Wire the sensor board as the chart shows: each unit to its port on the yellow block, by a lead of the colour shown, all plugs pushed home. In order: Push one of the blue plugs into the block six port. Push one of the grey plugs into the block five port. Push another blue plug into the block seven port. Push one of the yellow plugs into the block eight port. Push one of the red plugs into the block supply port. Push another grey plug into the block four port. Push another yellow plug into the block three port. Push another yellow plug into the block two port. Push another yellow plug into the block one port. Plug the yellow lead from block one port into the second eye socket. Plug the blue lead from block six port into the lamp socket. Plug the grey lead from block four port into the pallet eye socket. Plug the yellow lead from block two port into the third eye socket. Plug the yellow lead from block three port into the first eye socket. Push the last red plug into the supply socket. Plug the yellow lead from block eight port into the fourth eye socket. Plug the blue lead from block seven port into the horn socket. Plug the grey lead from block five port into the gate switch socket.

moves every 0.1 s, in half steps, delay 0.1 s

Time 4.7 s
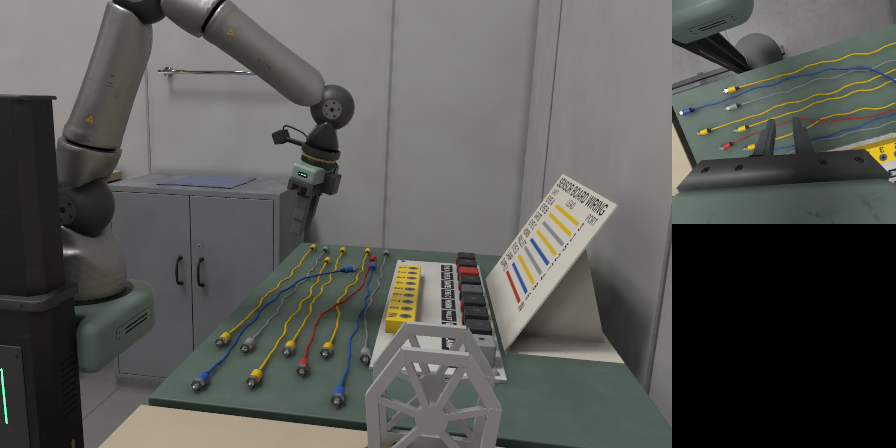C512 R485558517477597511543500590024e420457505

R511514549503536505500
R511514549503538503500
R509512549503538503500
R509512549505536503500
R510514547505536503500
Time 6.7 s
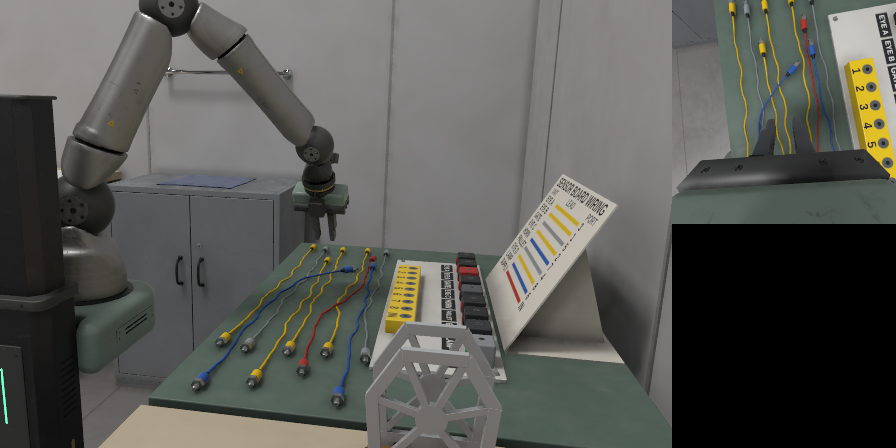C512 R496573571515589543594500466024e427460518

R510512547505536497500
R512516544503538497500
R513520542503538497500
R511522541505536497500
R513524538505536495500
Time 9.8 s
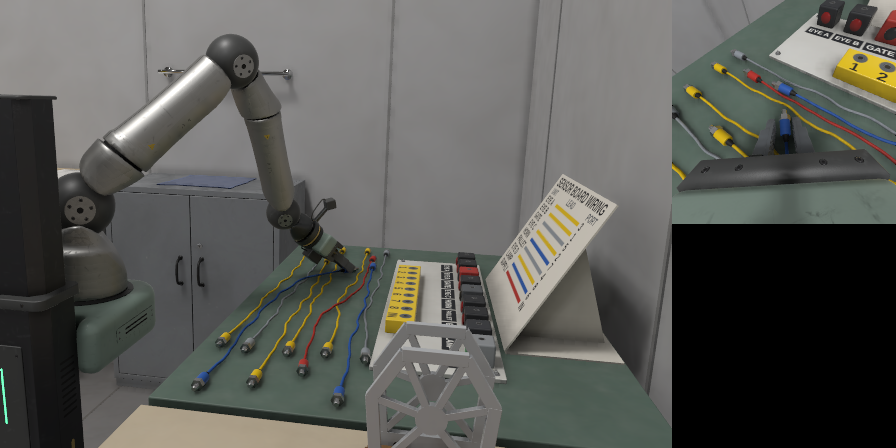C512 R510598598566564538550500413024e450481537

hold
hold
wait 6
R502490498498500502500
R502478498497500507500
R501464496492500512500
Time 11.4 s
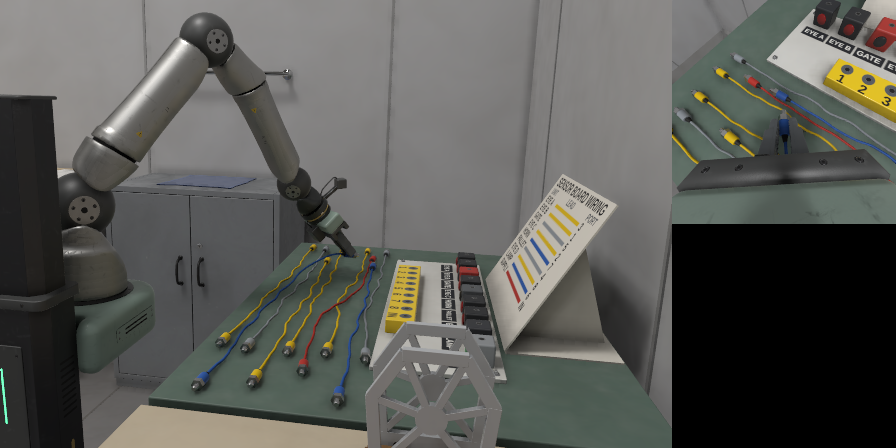C512 R511586595554578531550500413014e433470542

R500472492491500516500e426500580
R503470493491500514500e431508577
R503470493491500514500
R503472485489502517500
R504462481485502524500
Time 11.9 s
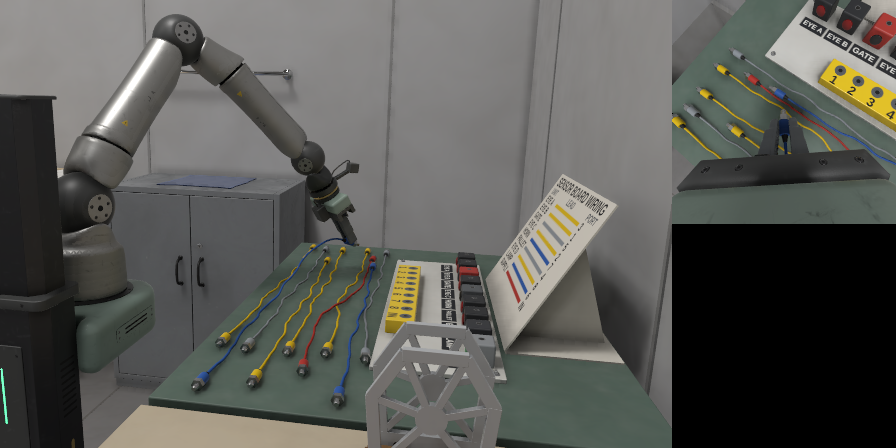C512 R511577592540588524550501413014e418471558

R503454479482500531500
R505454474480498531500
R504458470480498531500
R503466467482496531500
R503476460482492531500
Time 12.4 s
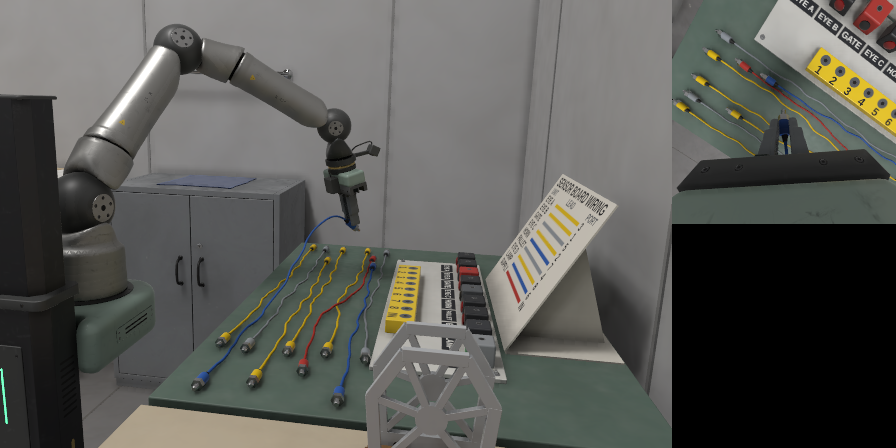C512 R511566586516598509551500414014e421476562

R504486454482488531500
R504494452482486529500
R503498450479484527500
R503498450479484527500
R505500450479484527500
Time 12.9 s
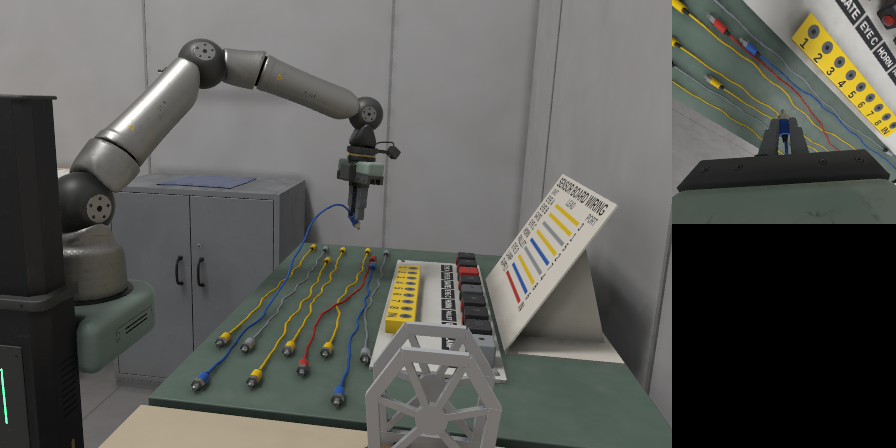C512 R512563572486598489562500422014e434484562

R505500448479484525500
R503498448479484523500
R503498448477484524500
R503498448477484524500
R507500449476482522500e534532495
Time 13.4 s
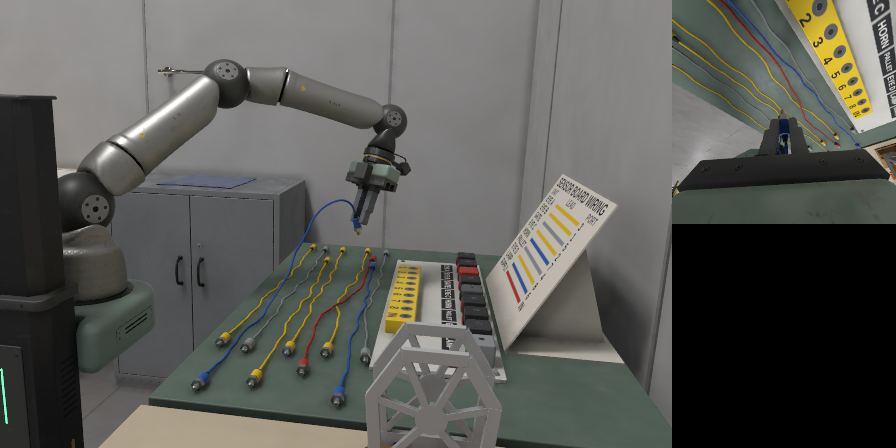C512 R514563559469590468573501431014e445494562

R517502447477480517500
R529508444483478514500
R543514443488476509500
R559520442491472504500
R569530444495470503500
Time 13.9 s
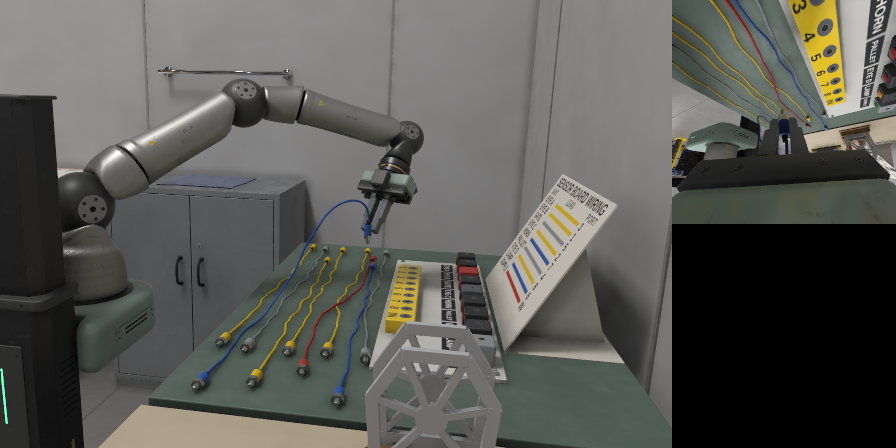C512 R523565542468578446587501450014e454503560

R569538450498472500500
R560544458500478498500
R547548471502484498500
R531548485
R517538494500496500500
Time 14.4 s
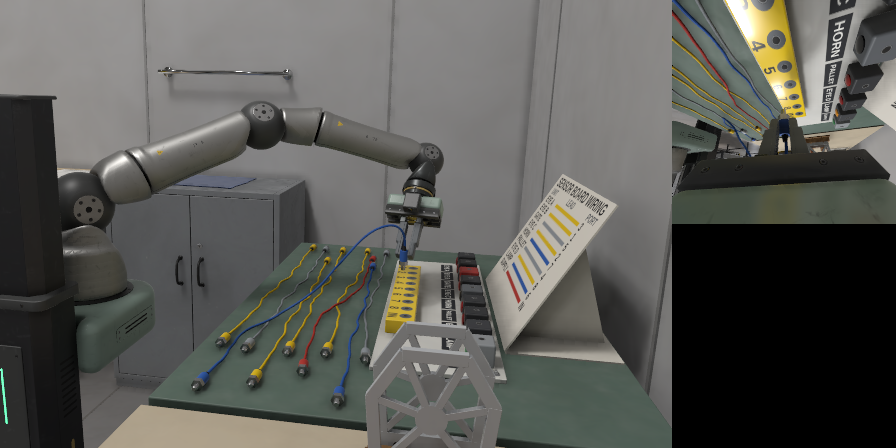C512 R538577532478577440594501466014e463514555

R508524498
R502512500
hold
R500502500
hold
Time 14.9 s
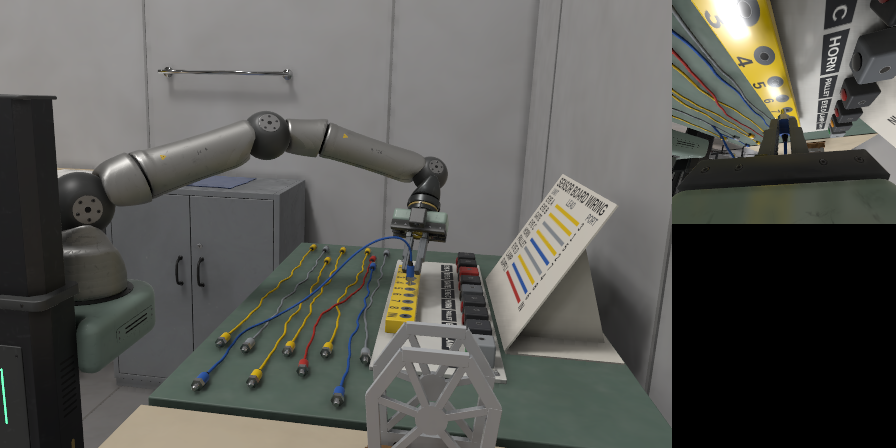C512 R539581532479577440595501468014e464516555

hold
hold
hold
hold
hold
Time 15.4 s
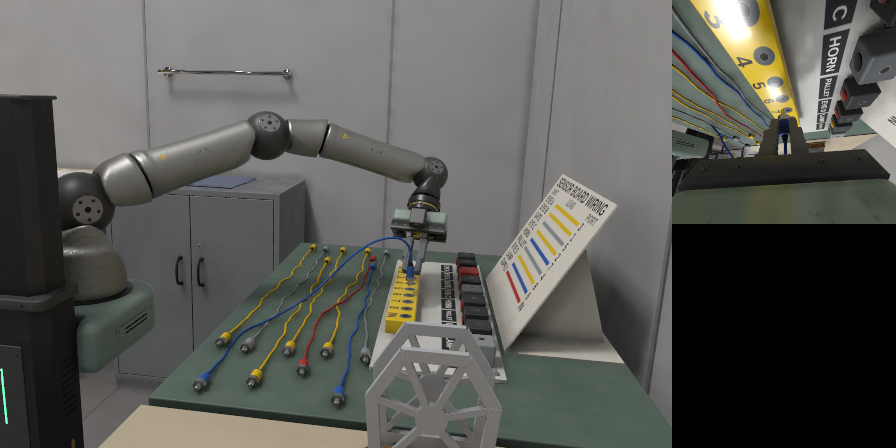C512 R539581532479577440595501468014e464516555

hold
hold
hold
R500502500
R498514500
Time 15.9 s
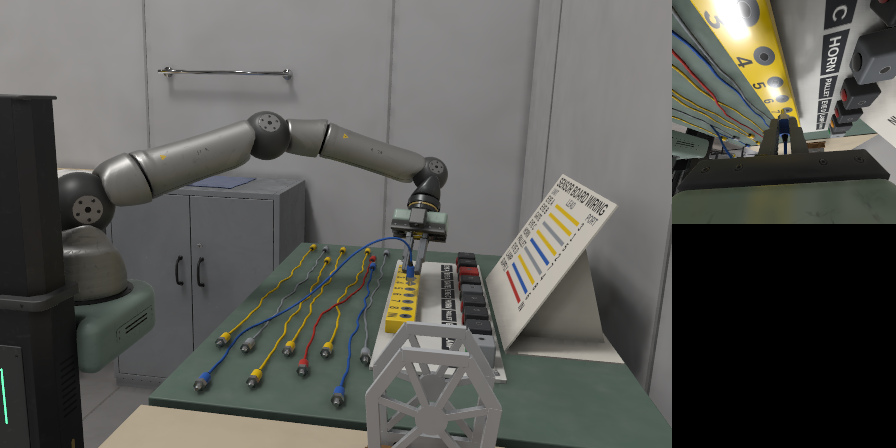C512 R539581532479577440595501468014e464516555

R498526502
R500526502
R500520500
R498522498
R494526499500500502500
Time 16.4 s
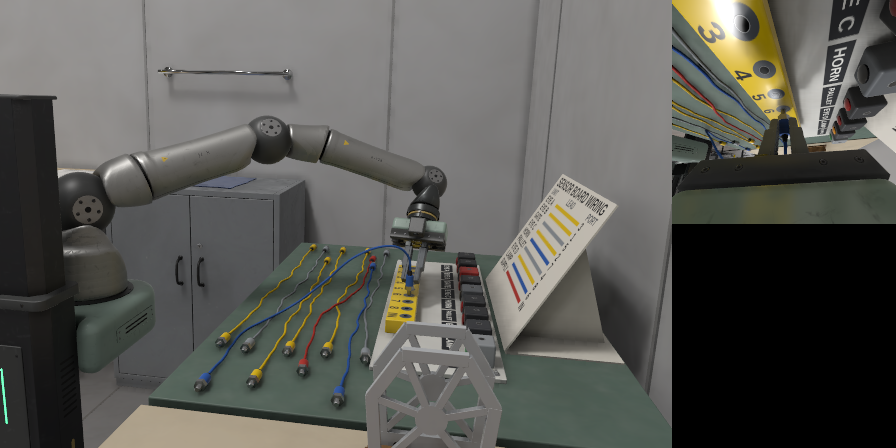C512 R539587532479577440595501468014e464519556

R492528500501500504500
R490526500501500506500
R490526502
R492518500
R498506500504502501500
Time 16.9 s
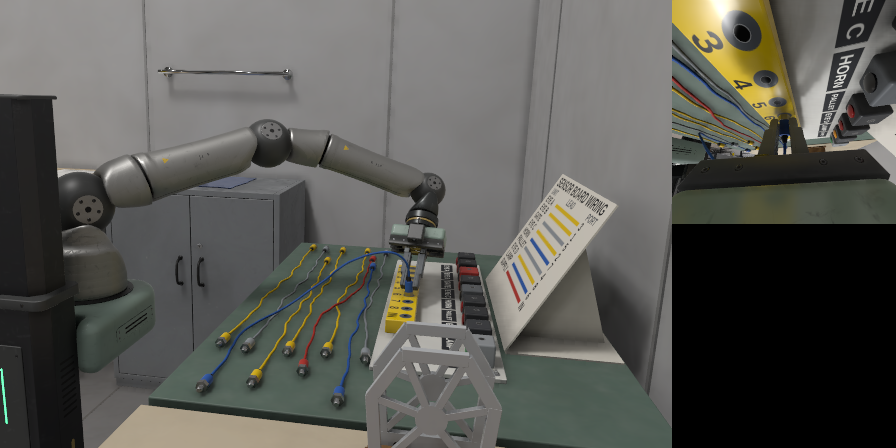C512 R539589532479576438595501468014e465521557

R502498500503502497500
R504496499
hold
hold
R502496500500500498500
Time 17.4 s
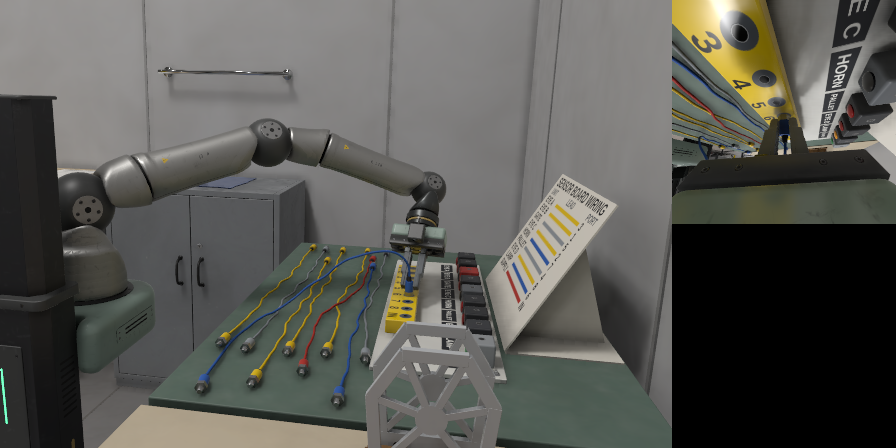C512 R539589532479577440595501467014e465520556

hold
hold
R500498500
R498500500500500500510
hold
hold
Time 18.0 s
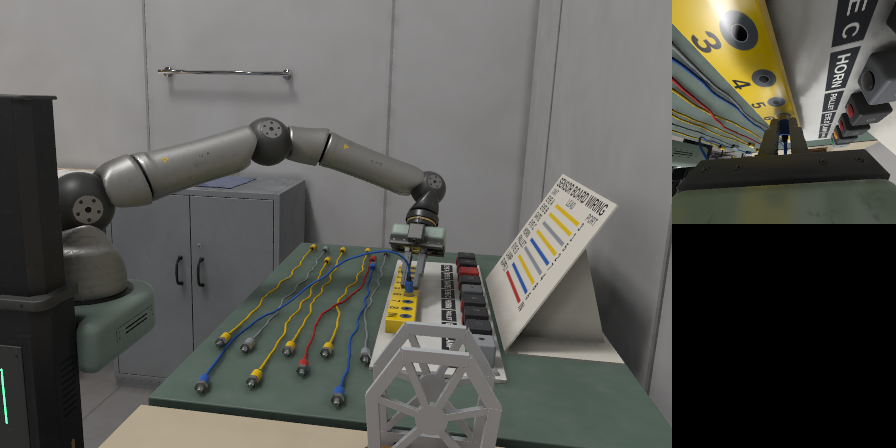C512 R539589532479578441594500467024e464519556

hold
hold
hold
R504492507
R506480517504500499500
R507464529510500498500
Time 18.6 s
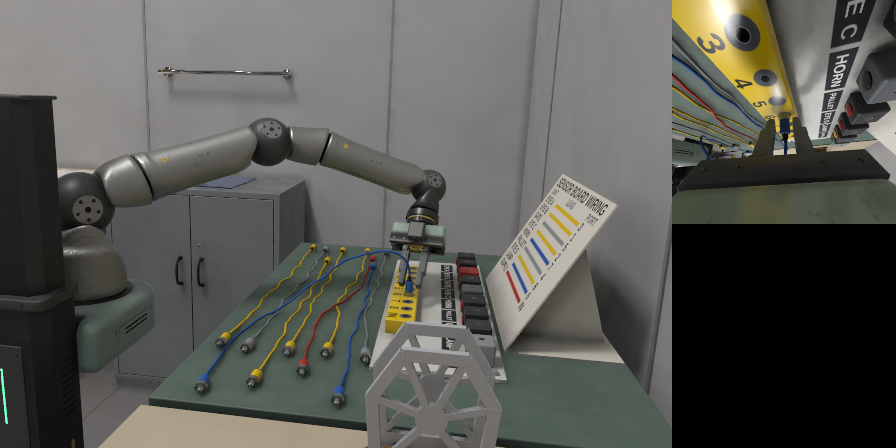C512 R539587534479578441594500467024e464519556

R505450542513498495500
R505440558519498494500
R503438569525496492500
R500448576531496491500
R496464585532494489500
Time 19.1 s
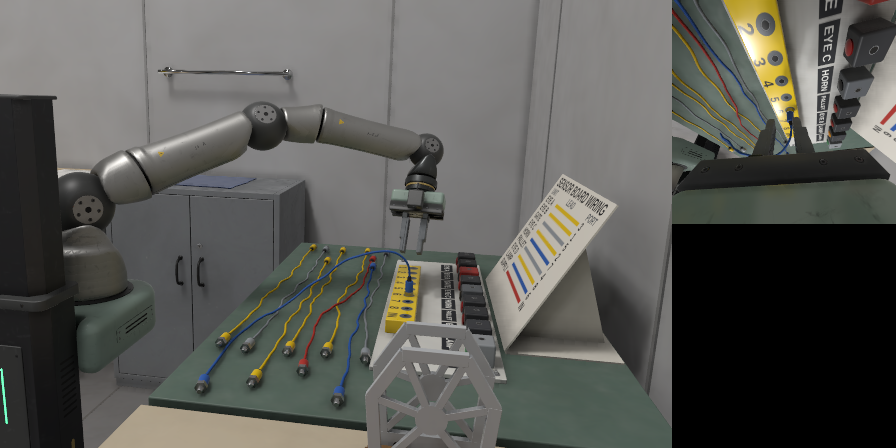C512 R540572551486590458595501470024e461509555

R494486592532494489500
R493500596535494490500
R495508597535494492500
R494512600533494493500
R494514602533496491500
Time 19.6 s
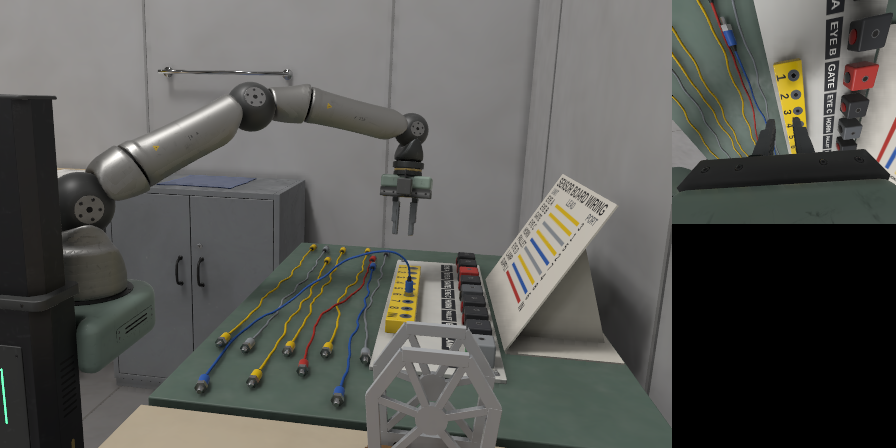C512 R538571577496599488597501476024e455501557

R494512600535496490500
R494512600535494492500
R495514599535494492500
R495514599535494492500
R495518597535494492500
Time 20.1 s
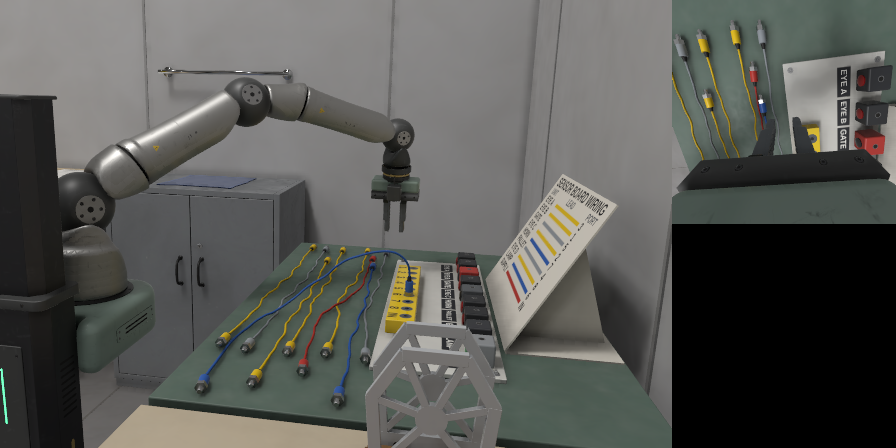C512 R536575608504597524598500482024e453500558

R496526593536494494500
R495534587536494494500
R498538574532496495500
R499536562526496496500
R502528545520496496500
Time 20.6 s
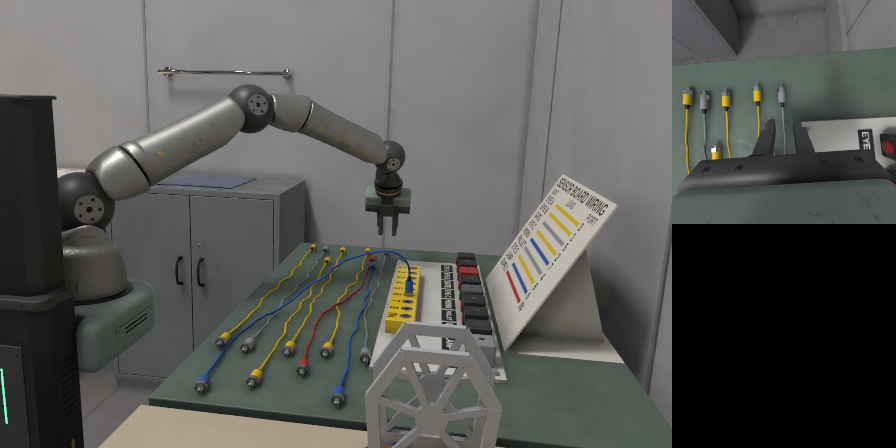C512 R536584628506587549599501486024e456505559

R500520527512498497500
R500510510506500499500
hold
R500500500
hold
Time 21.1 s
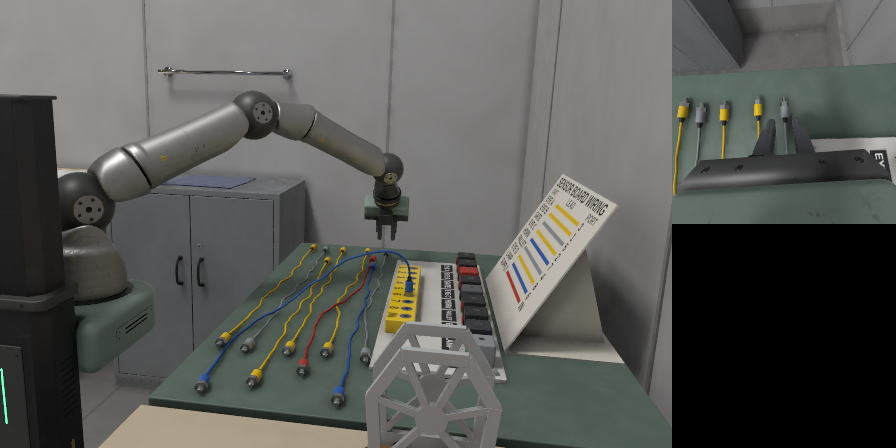C512 R536586631507584554599500487024e457506559

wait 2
R501506506506500501500
R501514512514502499500
R503520516522502497500
R502524520528502496500
R505528521528504496500
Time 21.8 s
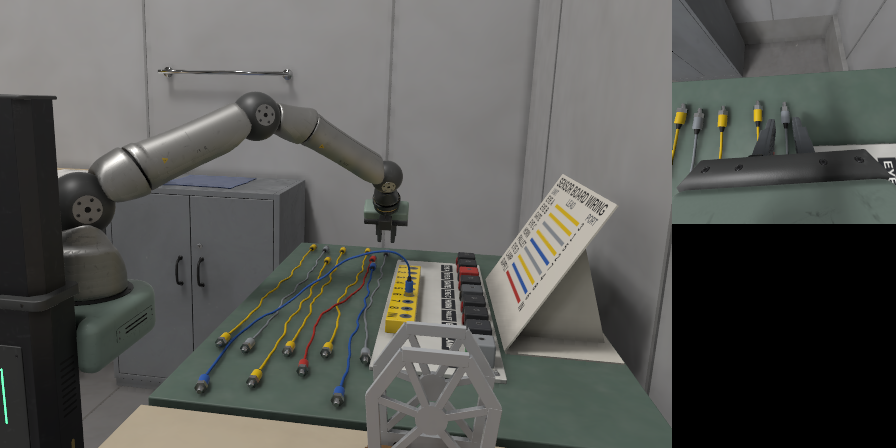C512 R536589634509577564599500486024e461508554

R505526521526504496500
R503524516520502496500
R502524510512502497500
R500520508
R499516506
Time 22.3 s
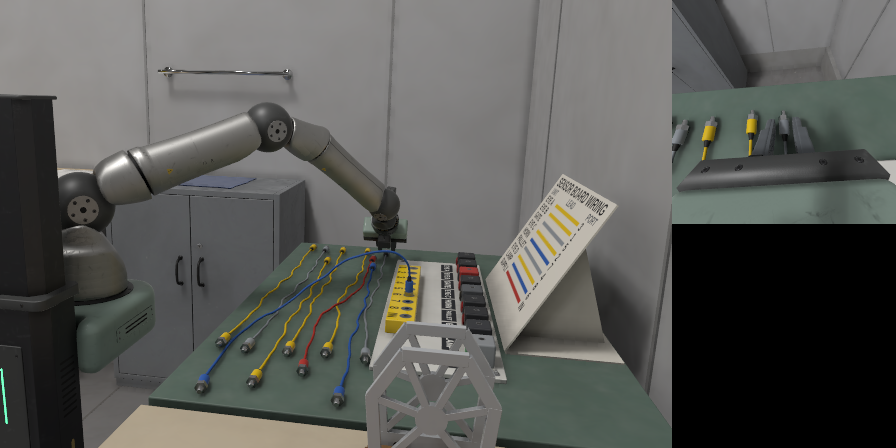C512 R537597639513564576599500483024e466513550

hold
hold
R500498500500500500476
hold
hold
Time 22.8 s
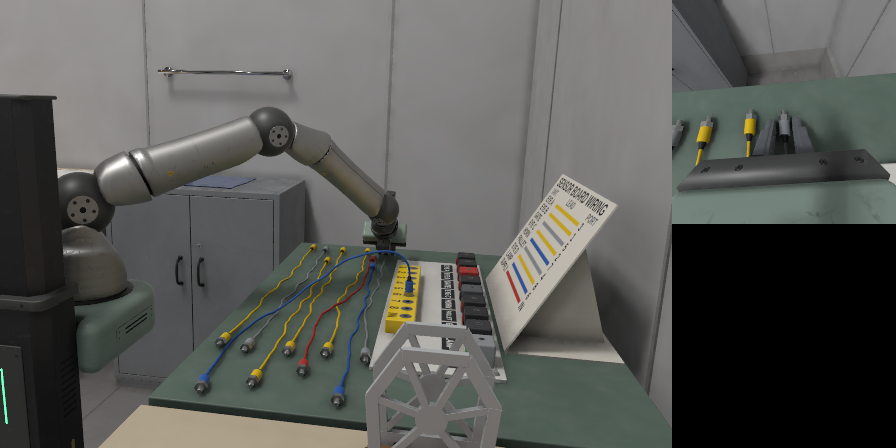C512 R537598639513564576599500483014e466514550

hold
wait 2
R500488500498500500500
R500474498496500501500
R499454496490500502500
R498436490484500503500
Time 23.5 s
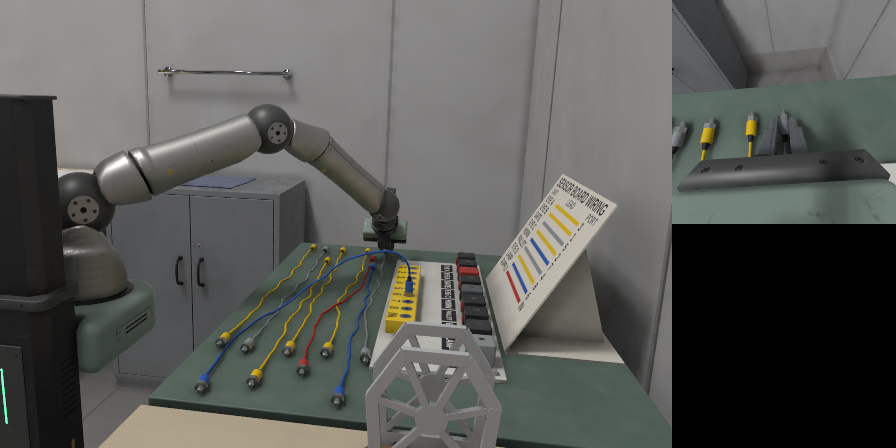C512 R537594639512566574599501483014e464510551

R497416484480502502500
R496406480474502504500
R493400477470502505500
R492400475468502505500
R493400471469502507500
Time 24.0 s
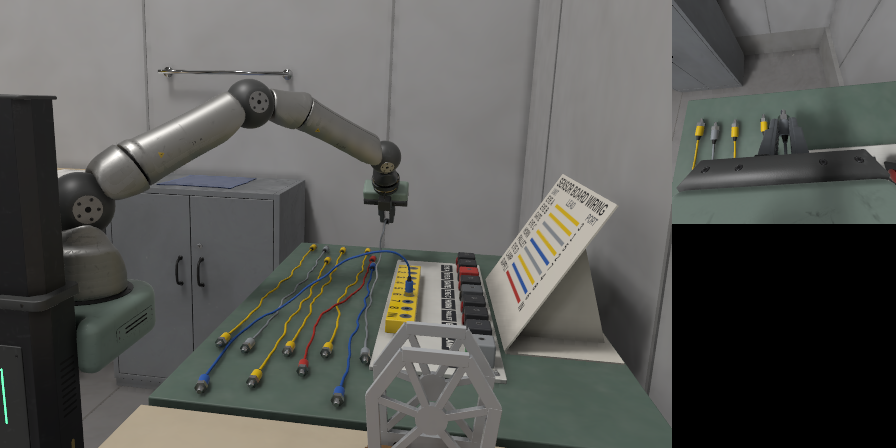C512 R535567633510583555598500481014e452498557

R492410465467502507500
R487428452467502507500
R482446436469502507500
R477468417469502507500
R474486403467502507500
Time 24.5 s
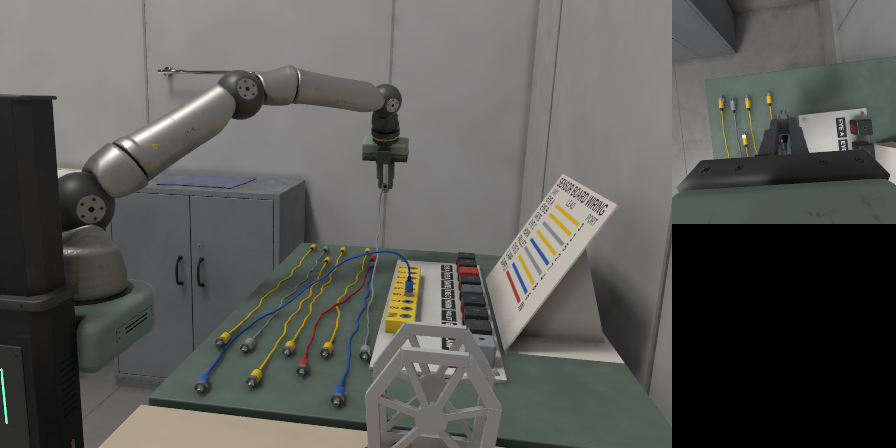C512 R532549620507595531598500479014e448493558

R471496398467502507500
R470498394467502507500
R470498392467500509500
R472500393467500509500
R472502393467502507500
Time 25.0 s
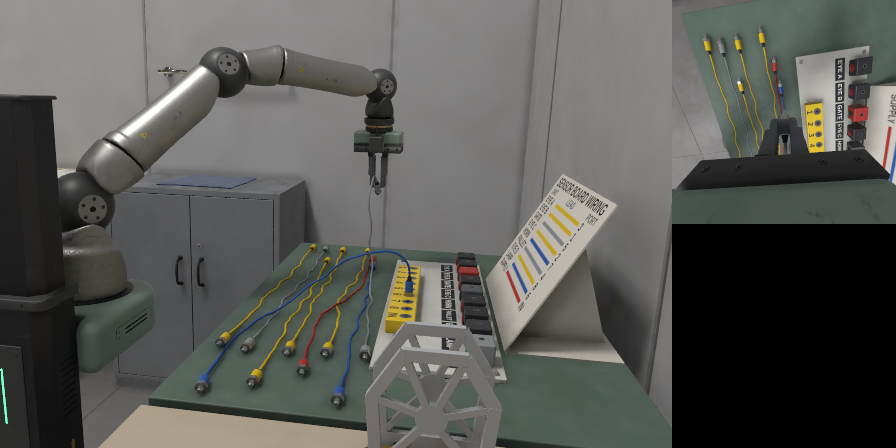C512 R524547592500600501597500477014e440483555

R472502393467502507500
R477504397467502509500
R484512401467502509500
R501524412467502509500
R519538422469502509500
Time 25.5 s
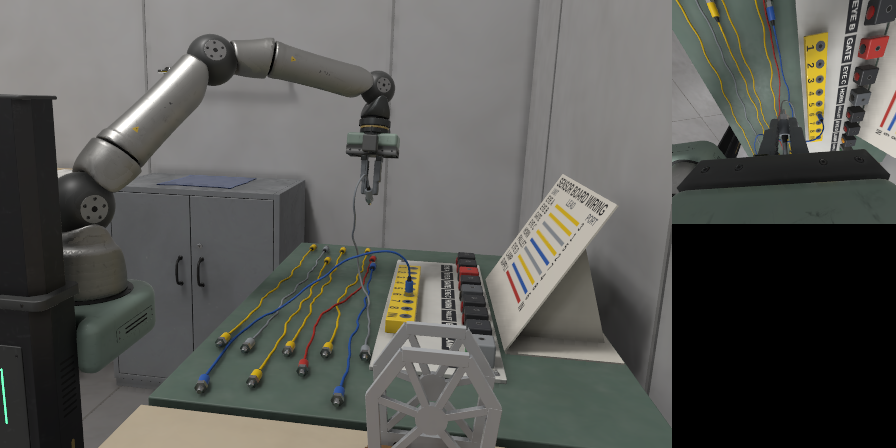C512 R519549562492595469597500475014e438481555

R543556435469502509500
R553566445469502509500
R559574452471500508500
R559574454473500506500
R551574462479502505500
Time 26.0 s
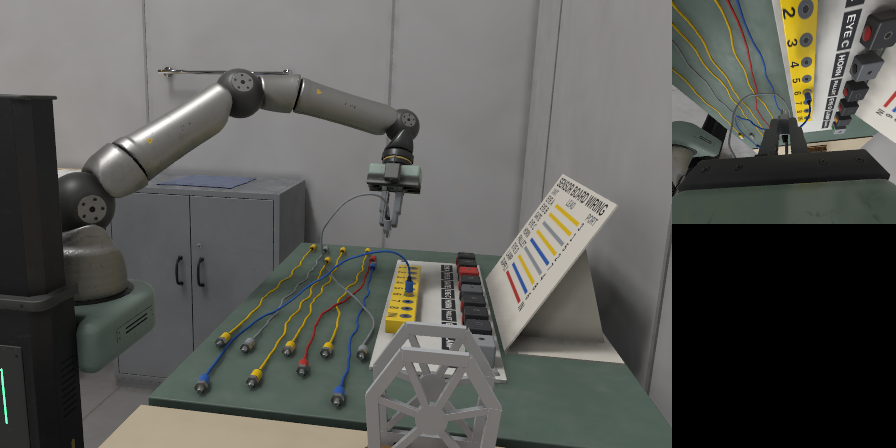C512 R533567546484581444596500473014e456504559

R541572474484502503500
R529560483492500502500
R519548492496498501500
R508528498
R502516502
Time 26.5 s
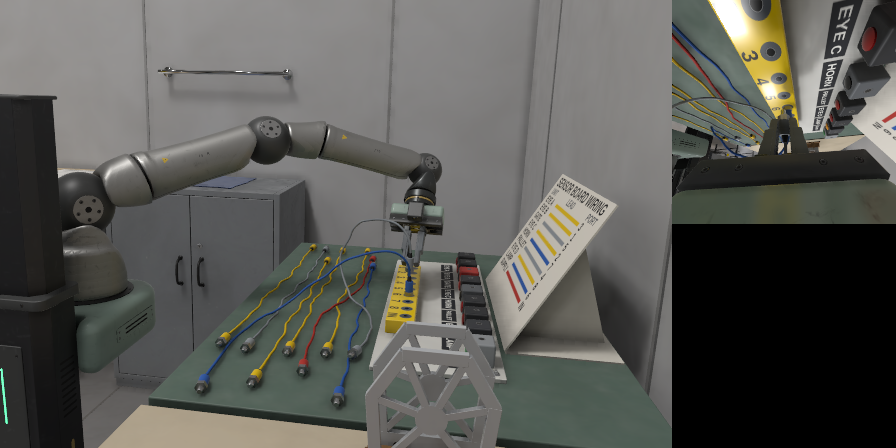C512 R540581542482576438596500473014e464521557

hold
hold
hold
hold
hold
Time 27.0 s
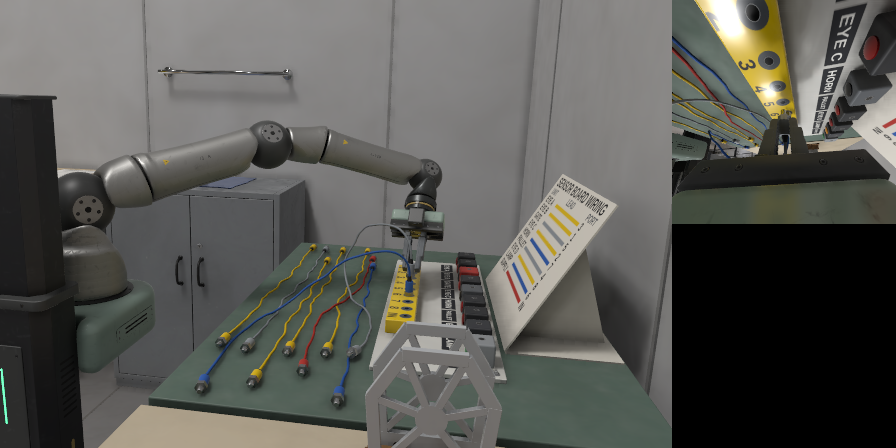C512 R540583542483576438596500473014e464521557

R502508498
R502516498
R500520498
R498520500
R498522500498500502500
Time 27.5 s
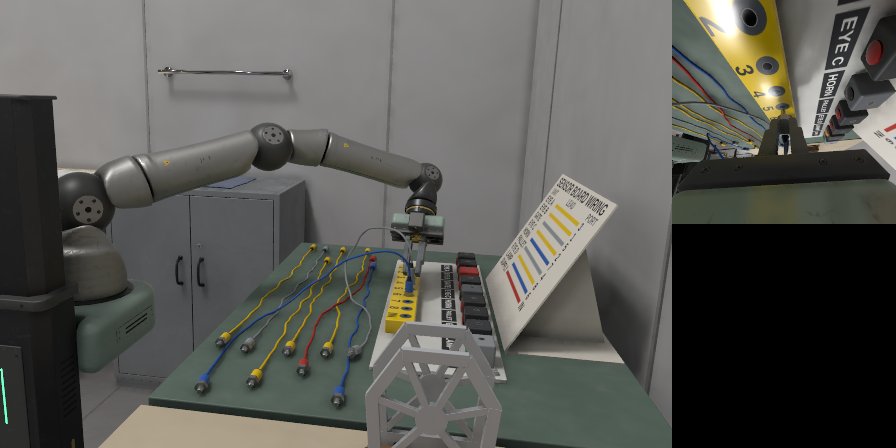C512 R541586542483576438596500473014e465523557

R496526499
R494528499501500504500
R492526500503500505500
R492526500504502507500
R492516500503502503500
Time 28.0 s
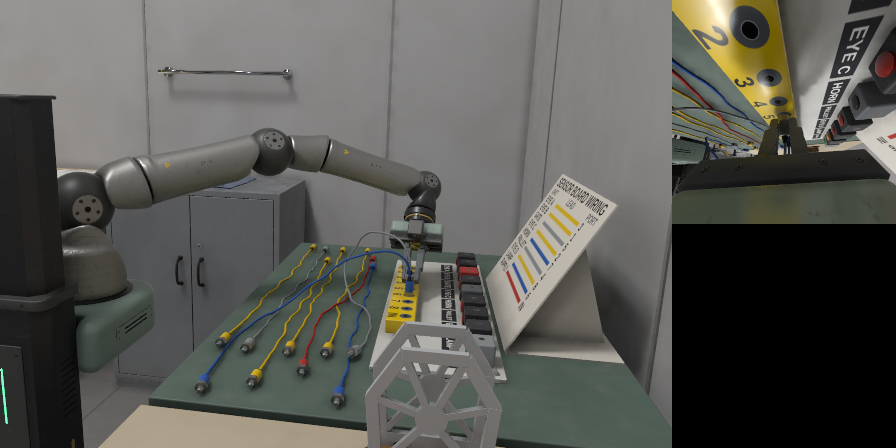C512 R540589542482575436596501473014e466526557

R498508500504502499500
R502498500503502497500
R504496499
R504496499502500498500
hold
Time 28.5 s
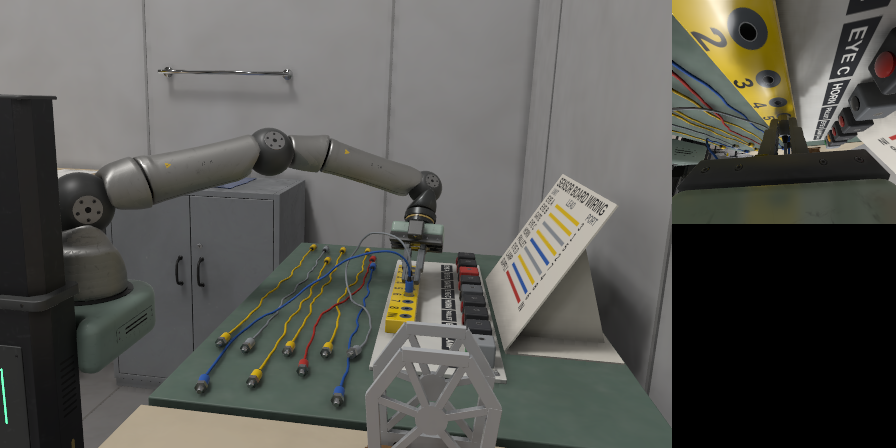C512 R540589542482576438596500472014e465524557

hold
hold
R502498500500500500500
R500500500500500500510
hold
R500502500
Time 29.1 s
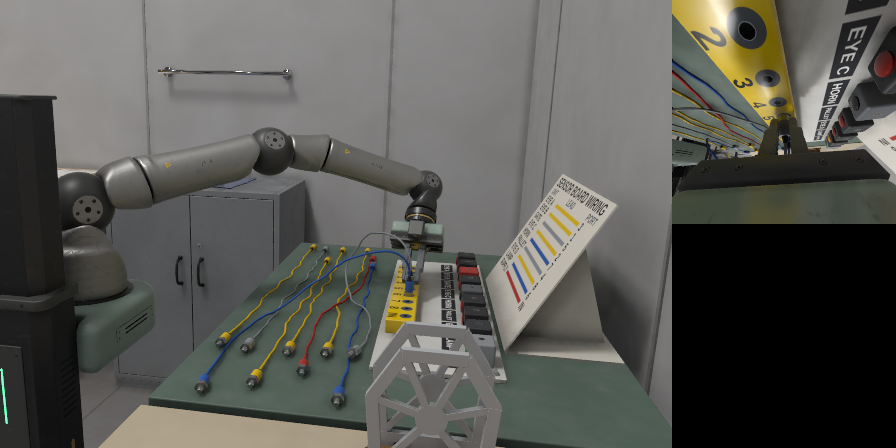C512 R540589542482576438596500472024e465524557

hold
hold
hold
R501490506502500500500
R505478515
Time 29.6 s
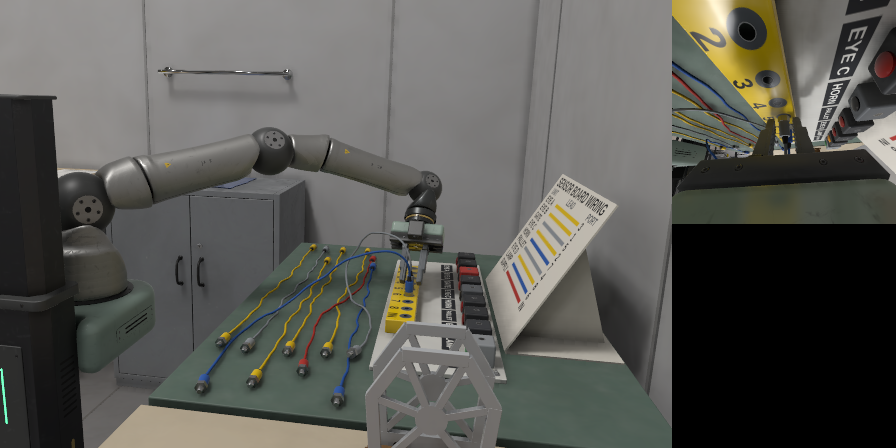C512 R541588543482577438596500472024e465524557

R507464521504494499500
R505456523508488498500
R505444521510480498500
R503442516512474497500
R502444510514470499500
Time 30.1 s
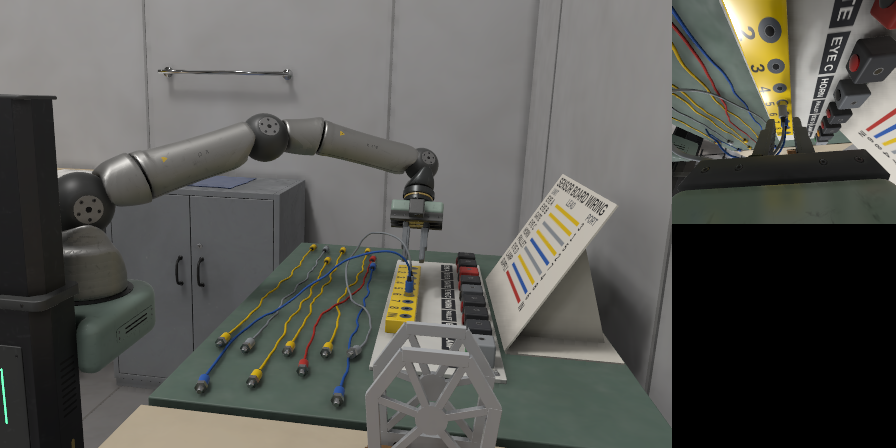C512 R542576548492581442599500487024e460513558

R498446502512466499500
R500448500512464499500
R498446502515464501500
R498446500515466503500
R498450498513466503500
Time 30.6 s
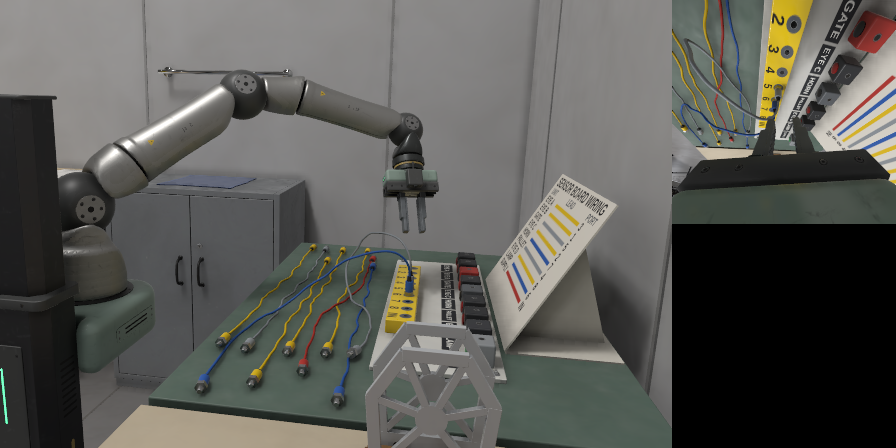C512 R542561548509588454598500520024e450492555

R496458491513464503500
R492470483511466504500
R488484474511466506500e475448452
R484496467511466506500
R482504455512466508500
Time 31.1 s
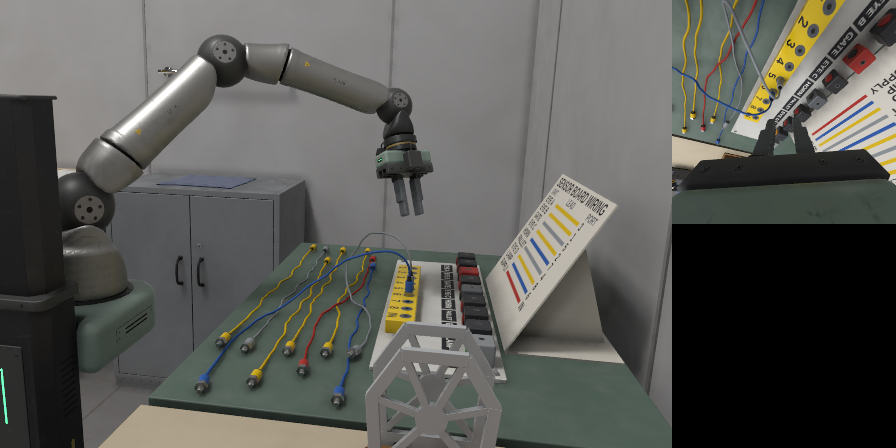C512 R539554541519594471584500554024e442478544

R479512453512464508500
R481514453512464508500
R479512453510466510500
R479512453508466510500
R481514451508466510500
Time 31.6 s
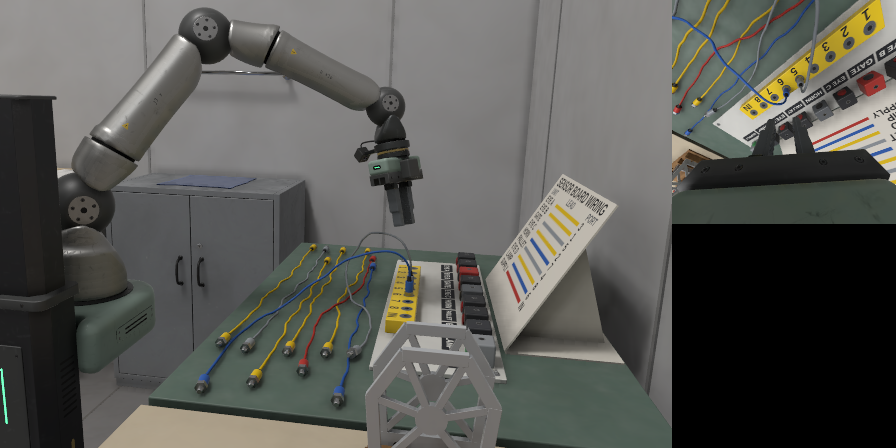C512 R533558528518597486561500579024e438469530

R481514451507466513500
R481514451507464513500
R479514451507464513500
R479512451505466513500
R481512453505466513500
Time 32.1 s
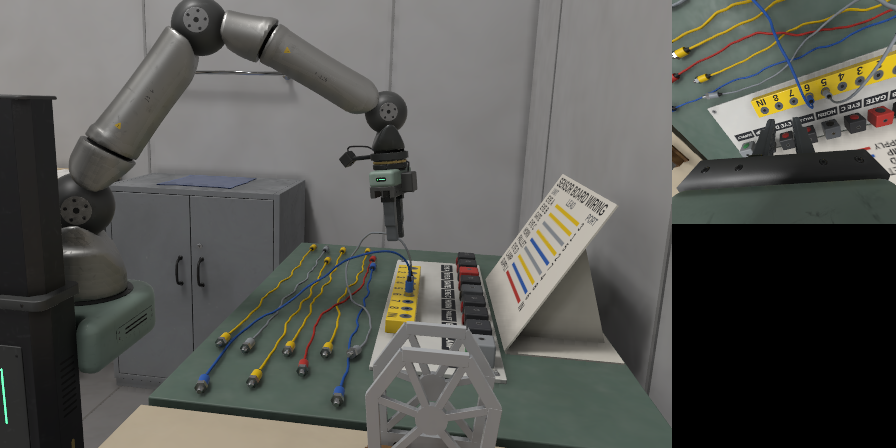C512 R528562515508600497531500595024e439467518

R481514451505464513500
R480514449503464512500
R481512451501466514500
R481512453501466514500
R483514451499464515500
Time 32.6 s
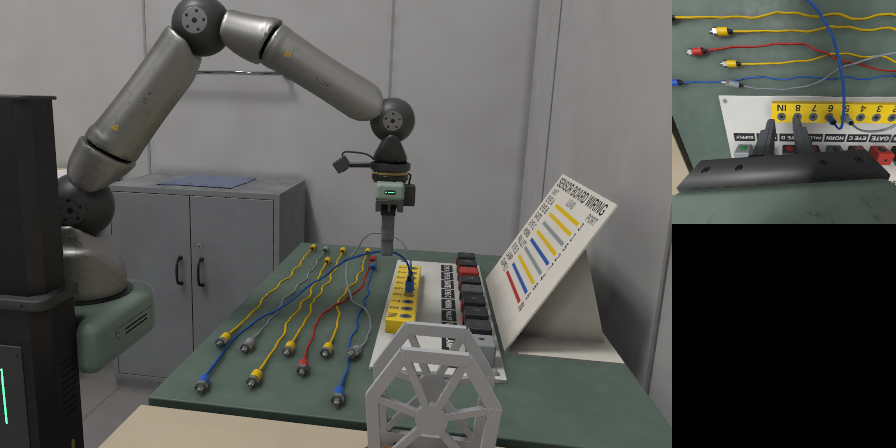C512 R523565502497600500501500600024e442469510

R481514451499464513500
R481514451499466513500
R480514449497466513500
R483514451495464513500
R483512451495466513500
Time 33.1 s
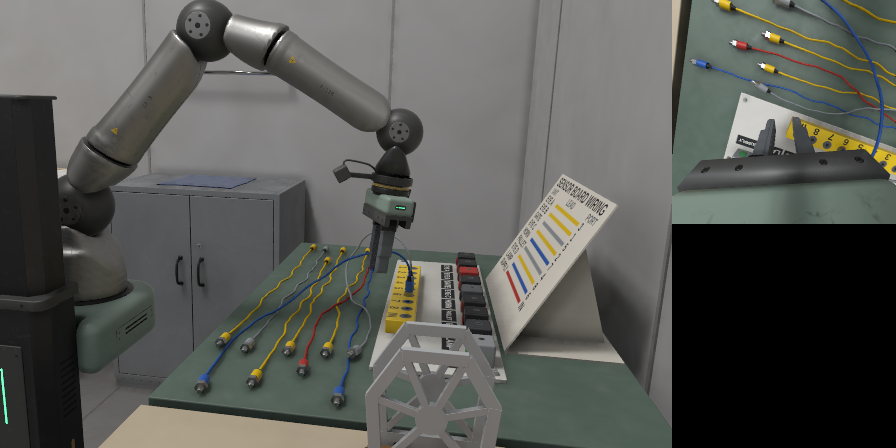C512 R517569487485599494464500593024e446471505

R483512451494466511500
R483514451494466511500
R481514453492464512500
R483512452490464510500
R483512452490466510500
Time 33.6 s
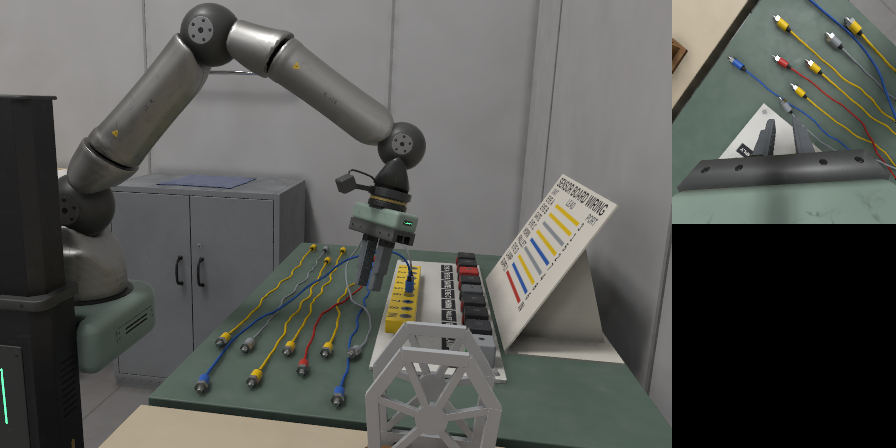C512 R512573474478596481435501576024e448473502

R483514451490466510500
R483514451490466508500e497498486
R483514452490464508500
R486516454490464508500
R486522456489466507500
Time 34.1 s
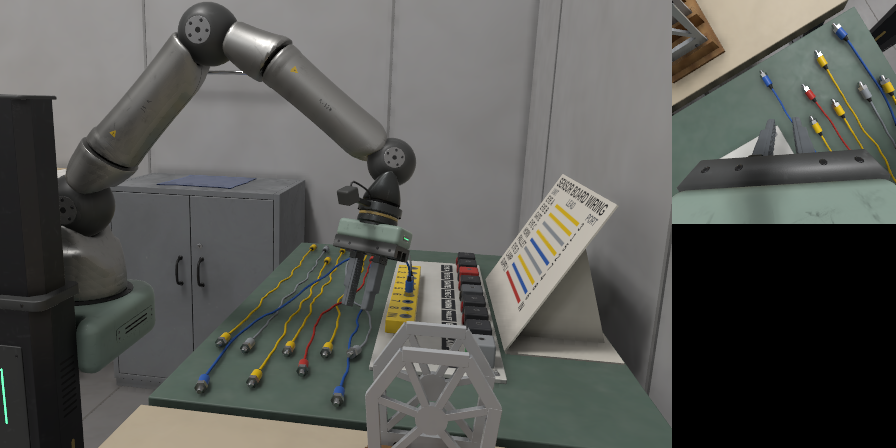C512 R508577461479592466415500552024e447473499

R486524456487466505500
R487526458487464505500
R489526461487466505500
R490524463488470503500
R491522469490474502500
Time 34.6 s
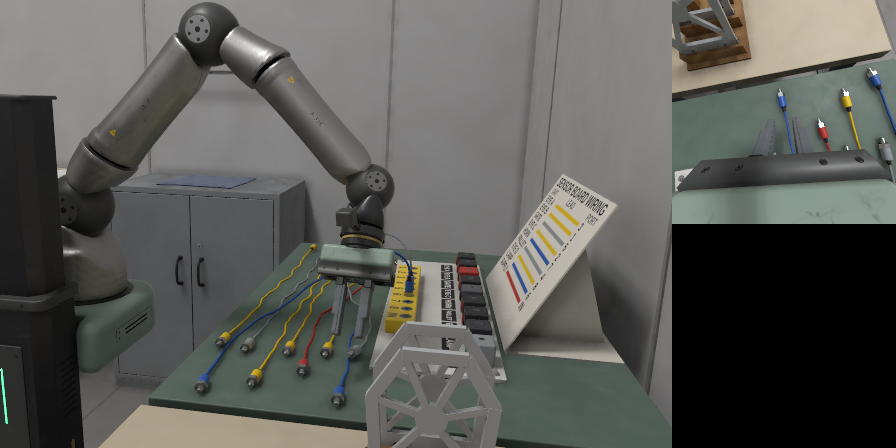C512 R505584449490585449402500520024e447473500

R493514479494480501500
R497510486496488499500
hold
R500502500498498500500
hold
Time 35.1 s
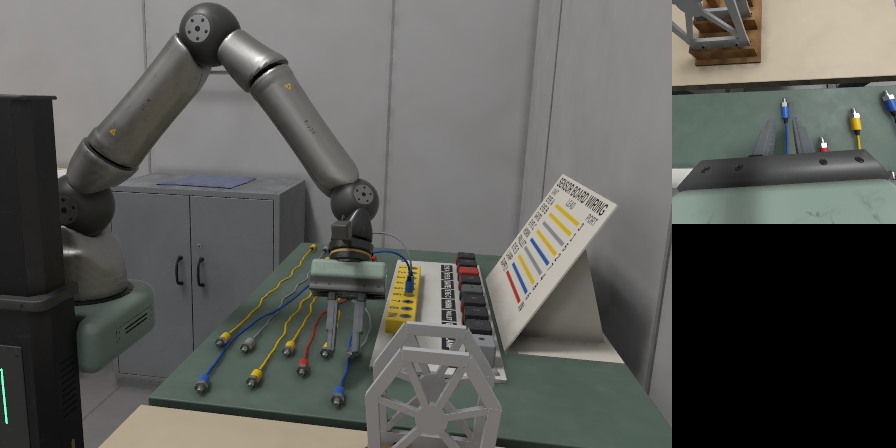C512 R504586447494584446401500512024e448473500

hold
hold
R498506492492500502500
R497516484482502502500
R495528479472502504500
R494534475466502505500
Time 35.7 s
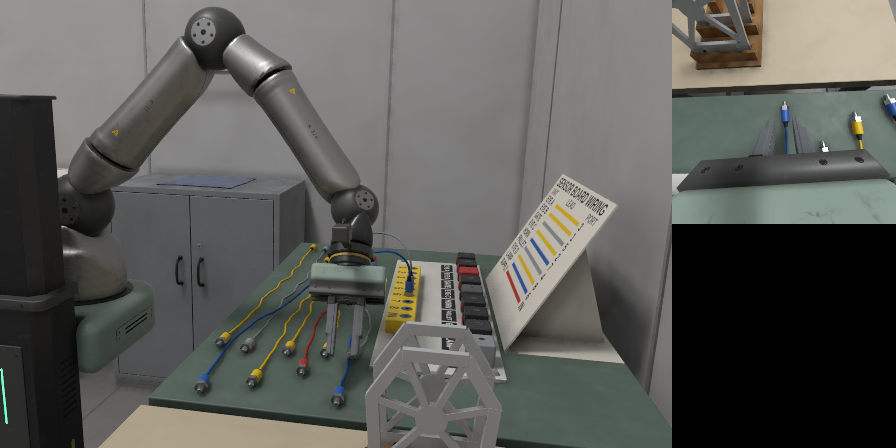C512 R503590444492576436401500513024e453477505

R497536476470500503500
R498534480480500502500
R497526486490500502500
R498520492
R500510498
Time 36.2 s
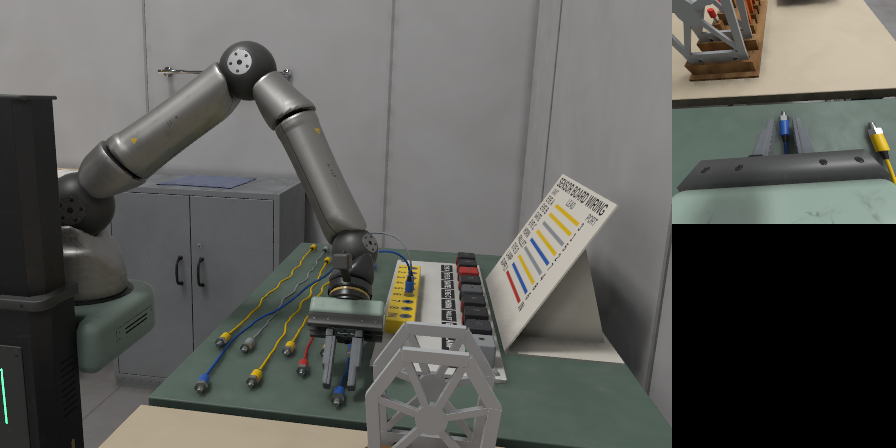C512 R503598439490565424401500513024e462487512

hold
hold
R500500500500500500476
hold
hold
hold
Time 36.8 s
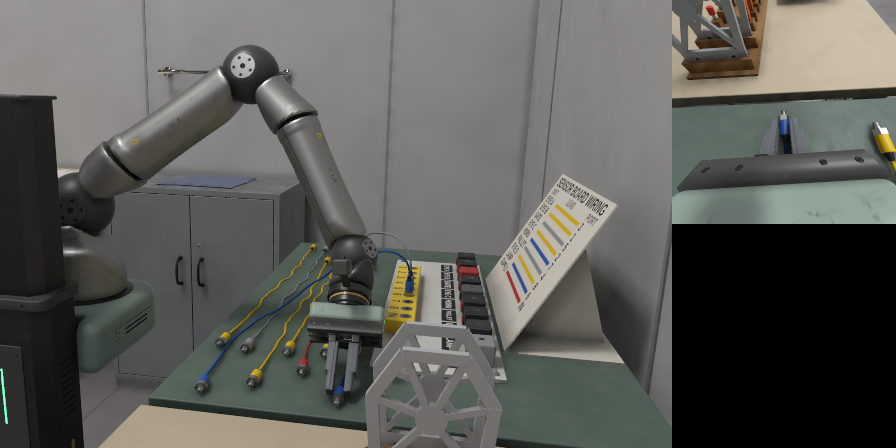C512 R503598439490565424401500513014e462488512

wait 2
R500488502502500500500
R500474502504500499500
R499452504510500498500
R500434510516500498500
R500414516522498497500
